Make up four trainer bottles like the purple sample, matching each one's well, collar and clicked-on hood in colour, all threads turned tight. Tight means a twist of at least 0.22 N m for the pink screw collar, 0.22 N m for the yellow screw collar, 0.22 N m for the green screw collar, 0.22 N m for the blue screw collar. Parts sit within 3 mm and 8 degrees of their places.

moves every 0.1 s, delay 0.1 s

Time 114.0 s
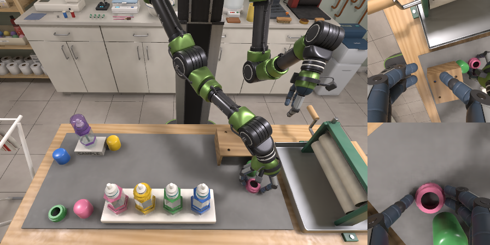C549 R565676327492598485412500548049t500467645i512532646m488533647e505605413 L593624374500600500464500407036t500527645i512473647m488474647e582634445

Rt500510498i500493499m500491499
Rt500519494i500485496m500484496
Rt500524492i500481495m500479495
R499499501t500519494i500482495m500481495 L499500500500501500500t500501501m500499500
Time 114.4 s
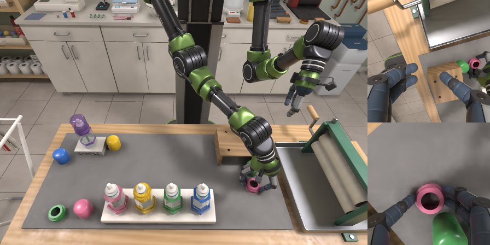C549 R565676327491598485412500548044t500471644i512531646m488532646e505605413 L593624375500600500464500407036t500527645i512473647m488474647e582634445

R499488501m500480496 L496504499498505499500
R499474501t500517495m500481496 L491509498496510498500t500503500i500498500m500497500
R499451501i500483496m500482496 L484517495492519496500m500498500
R499433502t500516496i500484497m500483496 L477522493489526495500t500504500i500496500m500497500
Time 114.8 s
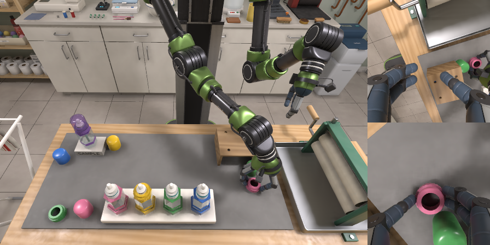C549 R565672327492598485412500548043t500471644i512530646m488532646e504607414 L592626374501600498458499409039t500529646i512473647m488472647e581635447

R498420502i500485497 L471527492486531495500
R496417502t500515496m500484496 L466529491483532495500t500504500i500496500m500496500
R484425500500499500500i500486497m500485497 L463529491480532496500
R468439497500498501500t500514497i500487497 L459528492479532497500t500503500i500496500m500496500
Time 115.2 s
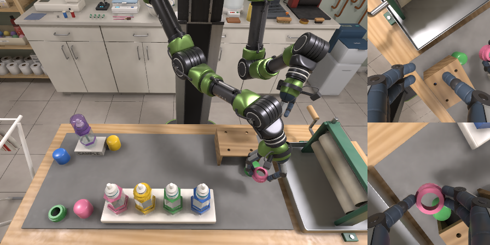C549 R565648327492598484412501548043t500470644i512530646m488531646e504606414 L583635370504598482431490428046t500533646i512469647m488469647e576637459

R447458493500497501500m500486497 L456525494477531497500t500503500m500497500
R430474490501496500500 L453523497475530498500t500504500i500496500m500496500
R419484488501495500500i500488497m500487497 L452520501472527499500i500496500m500496500
R414489488501495500500 L451518504471525499500t500503500i500496500m500496500
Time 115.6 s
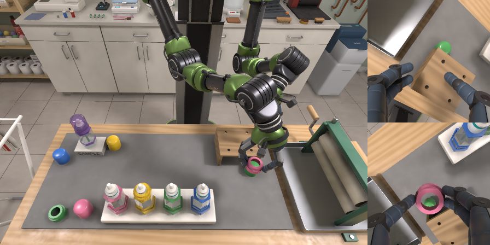C549 R549635324493598484411501545044t500470645i512530646m488531646e495610412 L570643367497591458411479460054t500536645i512465647m488465647e573639474

R413490488500494500500t500513497 L453515509469522499500t500502500
R413491489500494501500 L456512513468519499500
R413491488500494501500 L461509518468515499500
R413491488500495501500 L468506522468511499500
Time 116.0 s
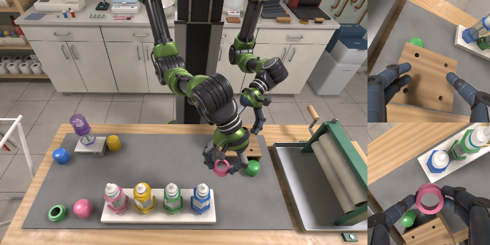C549 R522632320494598483408501539044t500470645i512530646m488531646e482613410 L555647369485573433404472491059t500539645i512462647m488462647e571636493

R413491488500495500500 L476505526469507497500
R413491488500495500500 L484504530471503496500
R413491488500495500500 L493505534473499494500
R413491488500495500500 L501506537475496491500
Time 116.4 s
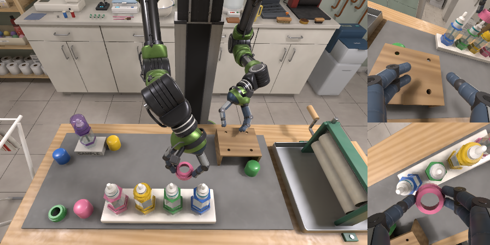C549 R494630315495598483406501534044t500470645i512530646m488531646e469613407 L547649376481548414403475507059t500539645i512462647m488462647e572630511

R413491488500495501500 L509508541478493488500
R414491488500495501500 L515512543480491486500
R417493488500495501500 L518521541485491485500
R423499489500495500500 L518533535489492486500
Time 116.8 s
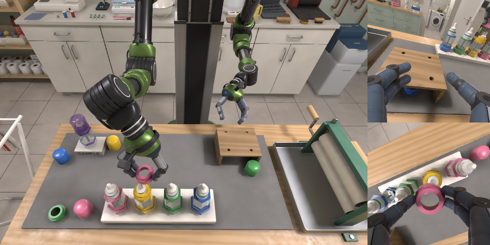C549 R467627311495598483404500528044t500470645i512530646m488531646e456608403 L549651388492528404401488505059t500539645i512462647m488462647e577621527

R441515492500496500500 L513548524493495490500
R460530495 L508558514496497494500
R479537498 L504556507
R490535499 L503545503
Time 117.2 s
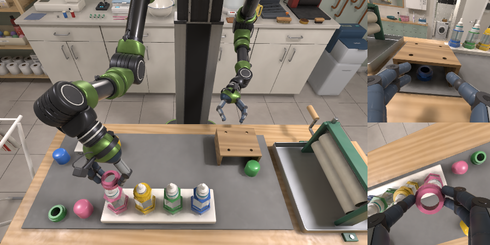C549 R450631308496598483403501524044t500470645i512530646m488531646e450606401 L553663395500521402400499500059t500539645i512462647m488462647e578619530

R497524500 L502529502
hold
hold
hold
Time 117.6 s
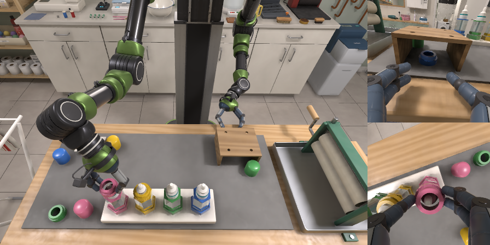C549 R447640307496598483403500524044t500470645i512530646m488531646e449607403 L554675396501520402400500499059t500539645i512462647m488462647e578622526

hold
hold
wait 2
R501499500 L499500500
hold
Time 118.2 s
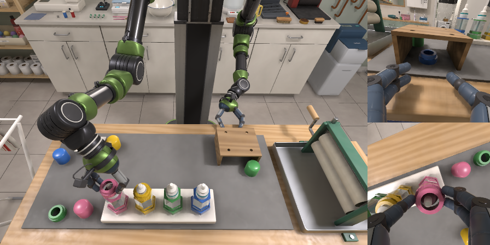C549 R447640307496598483403500524044t500470645i512530646m488531646e449607403 L554675396501521402400500499059t500539645i512462647m488462647e578622526

hold
L500500501
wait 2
R501499502500499500500t500520494i500483496m500482496
R502499503t500523493i500481495m500480495
R503500503t500524492i500480494m500479494
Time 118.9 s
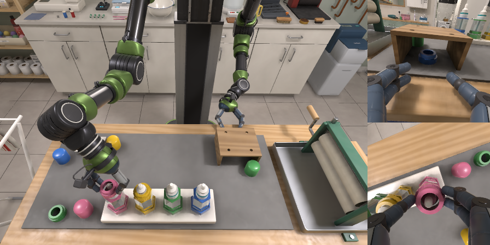C549 R447640307496598483403500524043t500470645i512530646m488531646e449607403 L553675396501521402400500499059t500539645i512462647m488462647e578622526

R503502502
R502503501
R501503501
R500504501
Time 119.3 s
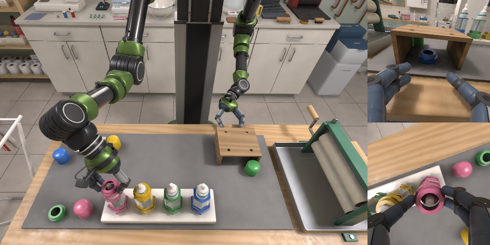C549 R448641307496598483403500523043t500470645i512529646m488531646e449608403 L553675396501521402400500499059t500539645i512462647m488462647e578622526

R500504501
R499505501
R500505501
R500505501
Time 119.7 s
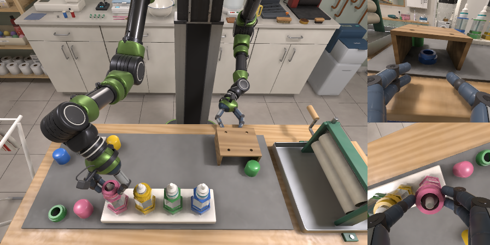C549 R448642307496598483403500523043t500470645i512529646m488531646e449608403 L553675396501521402400500499059t500539645i512462647m488462647e578622526

R500505501
R500505501
R500505501
R500504501
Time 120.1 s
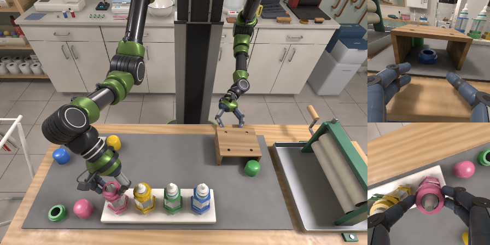C549 R448644307496598483403500523043t500470645i512529646m488531646e449608404 L553675396501521402400500499059t500539645i512462647m488462647e578622526

hold
R501501502
hold
hold
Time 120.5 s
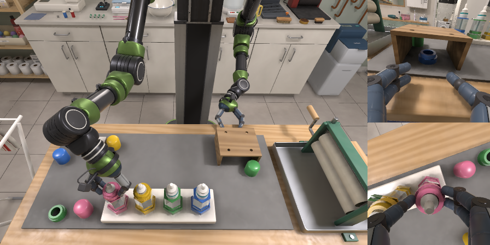C549 R448645307496598483403500523043t500470645i512529646m488531646e449608404 L553675396501521402400500499059t500539645i512462647m488462647e578622526

hold
Rt500518495i500485496m500484496
Rt500506499i500495499m500494499
Rt500499500i500501500m500501500
Rt500498500i500502500m500502500
R500500501t500497500i500503500m500503500
Rt500496500i500504500m500504500
Rt500491500i500508500m500507500
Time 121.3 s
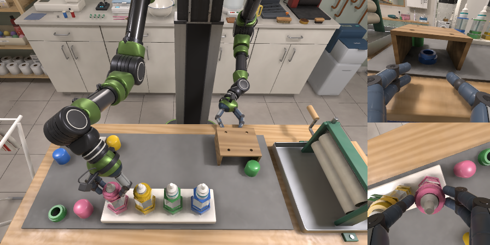C549 R448646307496598483403500523049t500467645i512532646m488534646e449608404 L553675396501521402400500499059t500539645i512462647m488462647e578622526

Rt500493500
Rm500504500
hold
hold
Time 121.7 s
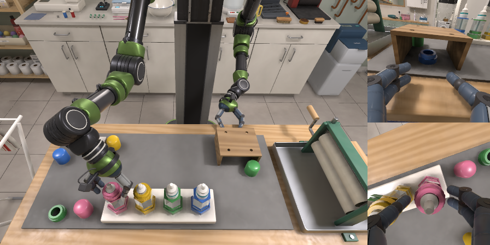C549 R448646307496598483403500523063t500460645i512540646m488539646e449608404 L553675396501521402400500499059t500539645i512462647m488462647e578622526

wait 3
R501498501
R500498501502495500500
R500497501504490499500
R500497500506482499500
R500497500508475499500
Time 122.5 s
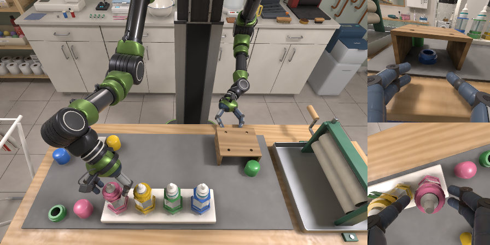C549 R448645307497599485402500517063t500460645i512540646m488539646e449607403 L553675396501521402400500499059t500539645i512462647m488462647e578622526

R500498500509471500500
R500499501510470500500t500504500i500496500m500496500
R500500501509473501500t500507501i500493501m500493501
R501500502507479501500t500507500i500495500m500495500
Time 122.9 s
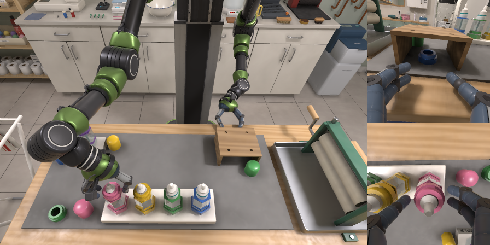C549 R448646307500600496401500484057t500463645i512537646m488537647e447591391 L553675396501521402400500499059t500539645i512462647m488462647e578622526

R501499502505486501500t500502500i500498500
Rt500505500i500495500m500495500
Rm500495500
Ri500495500m500495500
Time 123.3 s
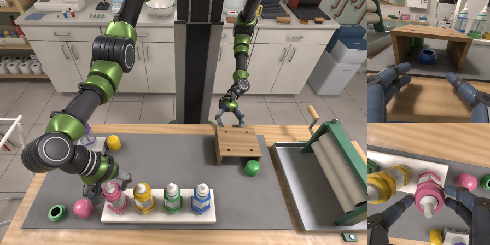C549 R448646307500600500404500472047t500468645i512532647m488532647e447582387 L553675396501521402400500499059t500539645i512462647m488462647e578622526

Rt500505499m500496499
Rt500514496i500490498m500489497
R500499501500504500500t500522493i500484496m500483496
R500499501499522500500t500520494i500485496m500484496
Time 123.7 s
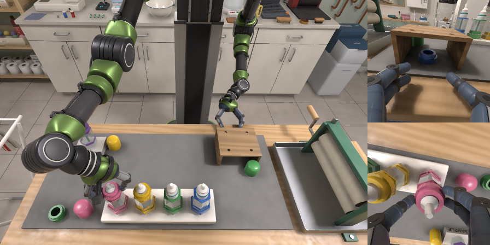C549 R448646307500600500404500472044t500470645i512530647m488531646e447582387 L553675396501521402400500499059t500539645i512462647m488462647e578622526

R500499501499543500500m500483496
R501499502500561500500t500517496i500486497m500484497
R501498502500570499500t500516496i500487497m500485497
R501498501499574499500
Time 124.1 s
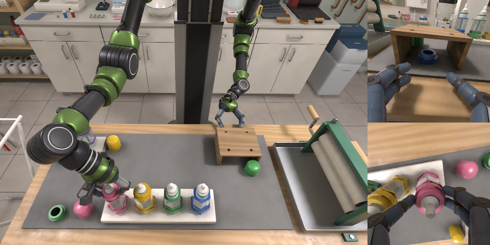C549 R448646307499600501401499517043t500470644i512530646m488531646e447594393 L553675396501521402400500499059t500539645i512462647m488462647e578622526

R501498501499576499500t500515496i500488497m500486497
R502498501499576499500
R502498501498573499500
R501498500498554500500t500515497i500489498
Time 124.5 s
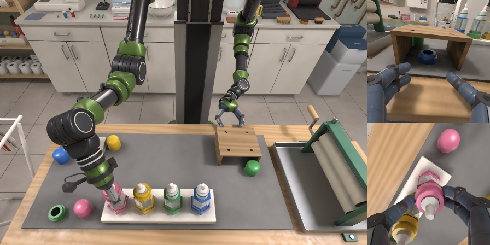C549 R447646307500600502454499589043t500470644i512530646m488531647e452610405 L553675396501521402400500499059t500539645i512462647m488462647e578622526

Rt500512498i500491498m500489498
R501498500499510500500t500505499i500496499m500496499
R501498500499497500500t500499500i500501500m500501500
R501498501499478500500t500498499i500502500m500502500
